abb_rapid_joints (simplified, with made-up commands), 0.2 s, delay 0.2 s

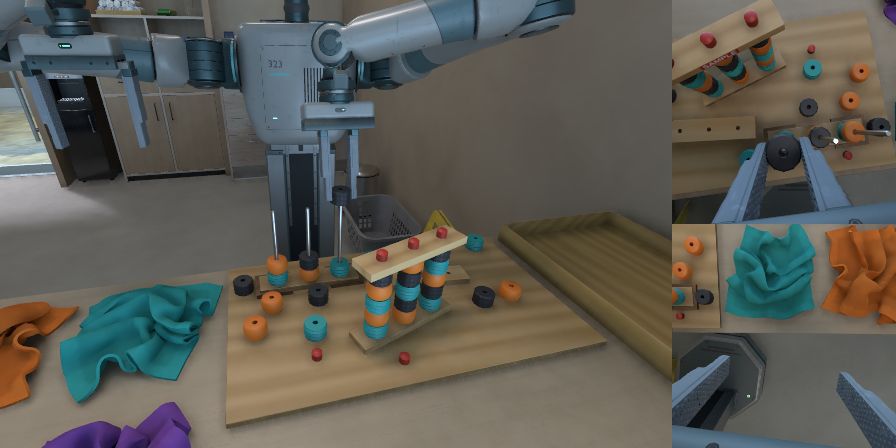R joints 104 68 -77 126 -70 107 -118, 434 -358 312, 0 0 -100, 0 -100 0, 128. L joints 110 24 -102 131 -92 81 -66, 476 66 214, 26 3 -97, 13 -99 1, 37. Torso joints 692. Base. Camera 1102 -14 495, -87 10 -48, 11 99 2
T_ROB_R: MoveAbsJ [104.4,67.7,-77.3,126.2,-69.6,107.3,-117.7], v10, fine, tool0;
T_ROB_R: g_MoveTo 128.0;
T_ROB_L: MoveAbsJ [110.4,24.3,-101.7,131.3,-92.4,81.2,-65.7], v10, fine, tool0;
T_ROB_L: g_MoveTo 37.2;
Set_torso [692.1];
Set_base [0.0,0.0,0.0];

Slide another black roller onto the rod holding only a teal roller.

T_ROB_R: MoveAbsJ [104.3,67.7,-77.3,126.2,-69.7,107.2,-117.7], v10, fine, tool0;
T_ROB_L: MoveAbsJ [109.3,24.0,-103.0,131.7,-94.4,80.6,-64.9], v40, fine, tool0;
T_ROB_L: g_MoveTo 27.0;
Set_base [0.1,-0.1,0.0];
